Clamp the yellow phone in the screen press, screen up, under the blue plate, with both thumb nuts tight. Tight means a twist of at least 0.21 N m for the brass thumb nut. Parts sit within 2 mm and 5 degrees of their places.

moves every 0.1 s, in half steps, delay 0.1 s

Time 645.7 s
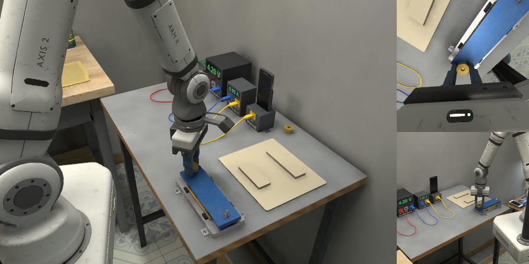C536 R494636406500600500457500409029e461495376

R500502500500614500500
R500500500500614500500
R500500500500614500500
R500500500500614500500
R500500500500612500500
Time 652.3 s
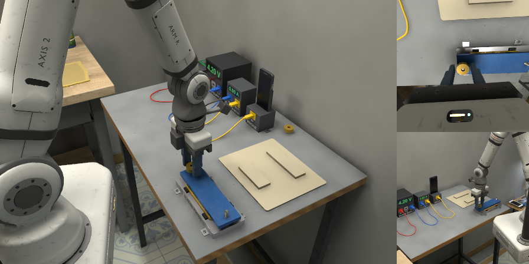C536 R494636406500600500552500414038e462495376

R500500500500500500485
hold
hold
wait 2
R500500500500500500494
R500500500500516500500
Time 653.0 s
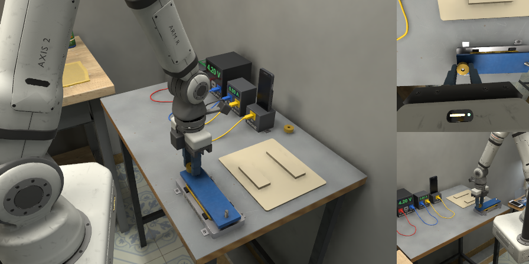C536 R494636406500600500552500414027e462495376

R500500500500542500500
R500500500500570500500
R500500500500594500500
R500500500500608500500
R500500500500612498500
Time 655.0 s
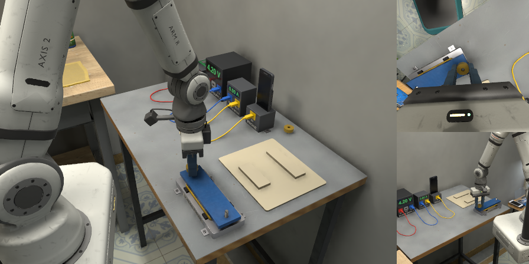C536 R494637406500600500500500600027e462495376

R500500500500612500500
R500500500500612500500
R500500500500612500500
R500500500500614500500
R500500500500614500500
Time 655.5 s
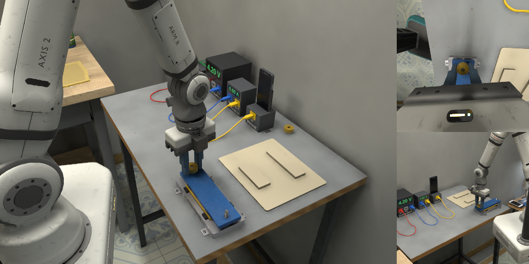C536 R494637406500600500586500551027e462495376

R500500500500612500500
R500500500500612500500
R500500500500602500500
R500500500500586500500
R500500500500558500500
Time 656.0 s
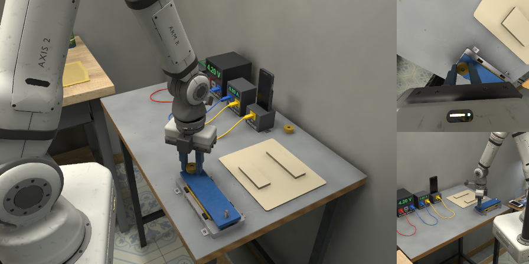C536 R494637406500600500587500450027e462495376

R500500500500526500500
hold
hold
R500500500500500500511
hold
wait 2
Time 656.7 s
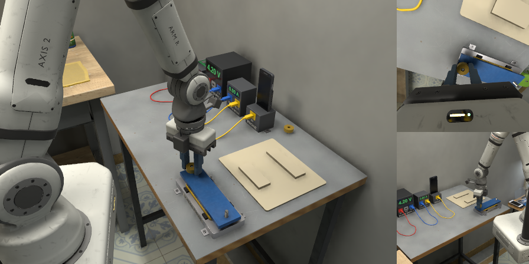C536 R494637406500600500580500441033e462495376

R500498500500496500500
R500498500500472500500
R500500500500444500500
R500500500500416500500
R500500500500398500500
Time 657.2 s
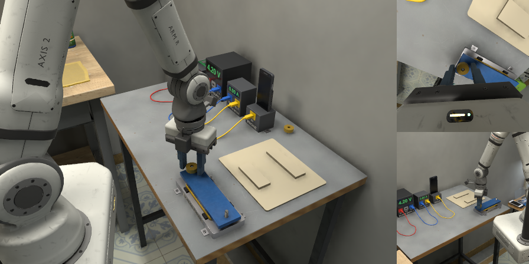C536 R494637406500600500591500458038e462495376

R500500498500390500500
R500500498500388500500
R500500500500388500500
R500500500500388500500
R500500500500388500500
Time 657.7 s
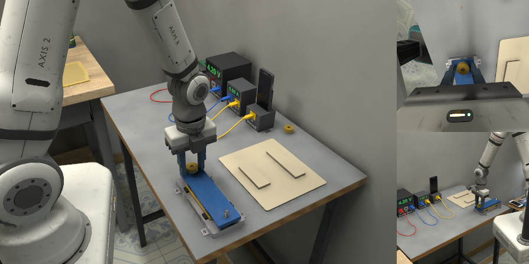C536 R494637406500600500585500553038e462495376

R500500500500388500500
R500498500500388500500
R498498500500388500500
R500500500500388500500
R500500500500388500500
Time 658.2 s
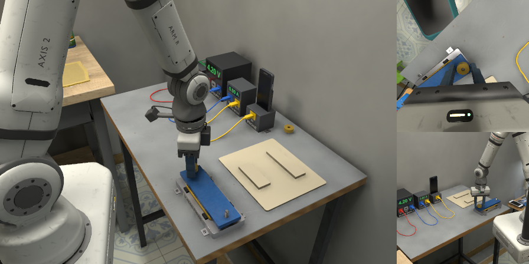C536 R494636406500600500487500599038e462495376

R500500500500388500500
R500500500500386500500
R500500500500386500500
R500500500500388500500
R500500500500388500500
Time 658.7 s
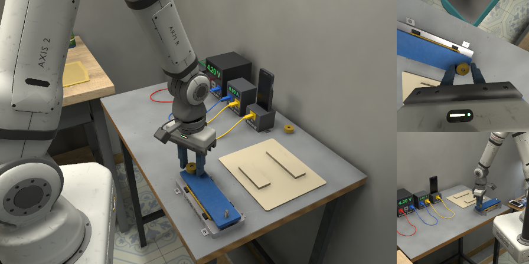C536 R494637406500600500408500539038e462495376

R500500500500388500500
R500500500500388498500
R500498500500388498500
R500498500500388500500
R500500500500388500500
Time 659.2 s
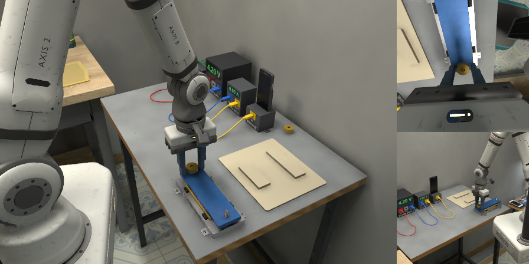C536 R494636406500600500419500441038e462495376

R500500500500388500500
R500500500500388500500
R500500500500388500500
R500500498500390500500
R500500500500404500500
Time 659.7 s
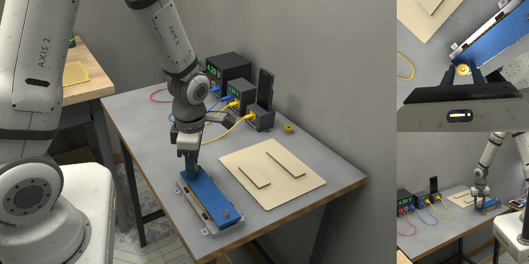C536 R494637406500600500499500400038e462496377

R500500500500426500500
R500500500500460500500
R500498500500486500500
hold
hold
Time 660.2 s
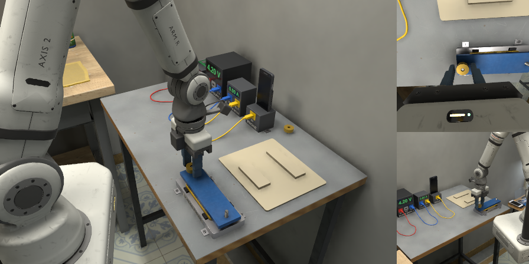C536 R494637406500600500552500414038e462495376

R500500500500500500485
hold
hold
hold
R500500498500506500500
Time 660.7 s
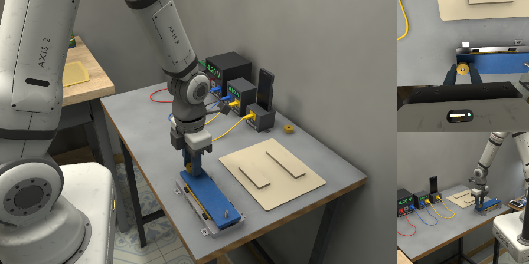C536 R494637406500600500552500415029e462495376

R500500498500528500491
R500500498500556500500
R500500498500584500500
R500500498500604500500
R500500498500612500500
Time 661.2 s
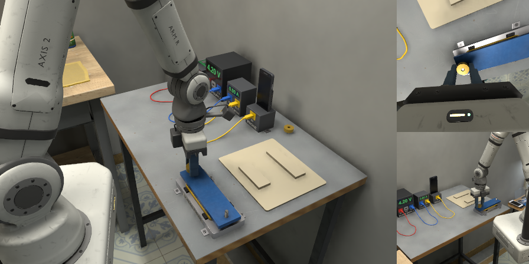C536 R494637406500600500507500400029e462495376

R500500500500614500500
R500500500500614500500
R500500500500612500500
R500500500500612500500
R500500500500612500500
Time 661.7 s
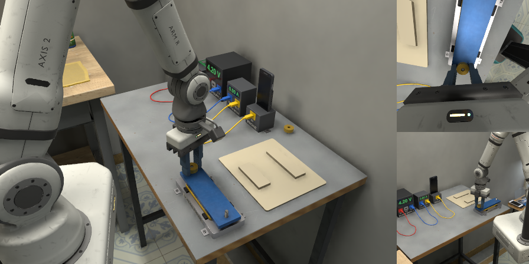C536 R494637406500600500424500435029e462495376

R500500500500612500500
R500500500500612500500
R500500500500612500500
R500500500500612500500
R500500500500614500500
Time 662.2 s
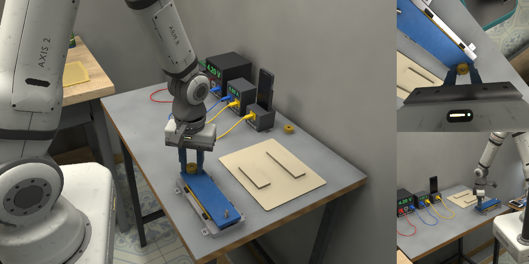C536 R494637406500600500409500542029e462495376

R500500500500614500500
R500500500500612500500
R500500500500612500500
R500500500500612500500
R500500500500612500500
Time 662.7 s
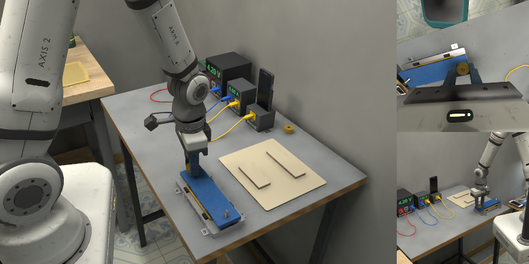C536 R494637406500600500490500599029e462495376

R500500498500612500500
R500500498500614500500
R500500498500614500500
R500500498500612500500
R500500498500612500500
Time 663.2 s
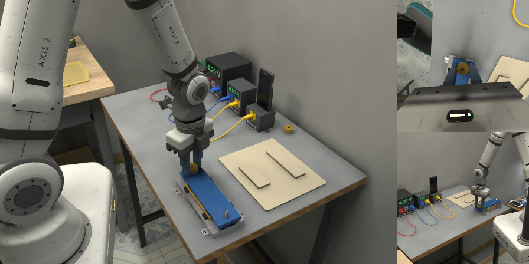C536 R494637406500600500574500567029e462495377

R500500498500612500500
R500500498500612500500
R500500498500610500500
R500500498500596500500
R500500498500574500500
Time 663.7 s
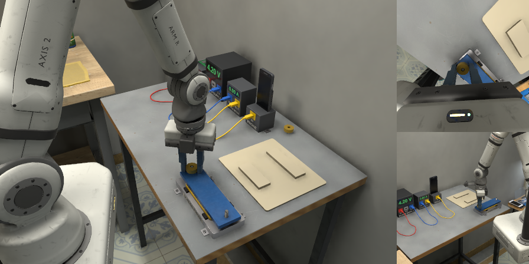C536 R494637406500600500593500463029e462496377

R500500498500542500500
hold
hold
hold
R500500498500500500510
R500500498500500500509
